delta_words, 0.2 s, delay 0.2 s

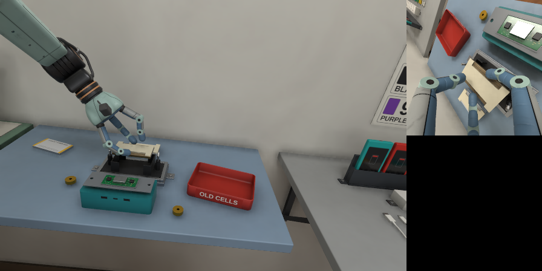R -147 328 588, 65 76 -1, -76 65 1, 47, tips 0 -26 144, 31 14 146, -30 14 146. Camera 1275, 5 44 90, 99 -12 0

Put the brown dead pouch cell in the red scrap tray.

R right 45 up 19 near 6 cw 2 close 15t500500500i489498497m511498497
